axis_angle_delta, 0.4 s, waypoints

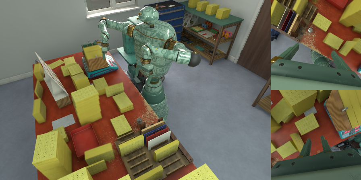R 366 -319 330, 18 -13 -97, -55 -83 1, 33. L 408 246 412, 24 0 -97, 1 -100 0, 110. Base. Camera 1057 905 1156, -48 -55 -68, -73 68 -4

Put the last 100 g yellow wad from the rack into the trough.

right position: 1.2 5.5 0.1; rotation: -0.07 -0.72 -0.69 2.2
left position: 0.0 0.0 0.0; rotation: -1.00 -0.04 -0.09 0.1
base: 0.0 0.0 0.0
